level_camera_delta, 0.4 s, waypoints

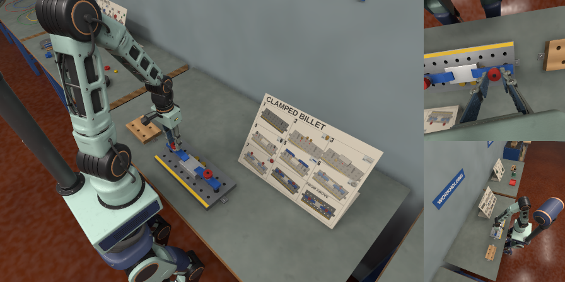R -205 767 726, 0 100 0, -76 0 65, 32. Base. Camera 869, -5 73 69, 100 7 0

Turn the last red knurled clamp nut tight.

R500500500500600500468
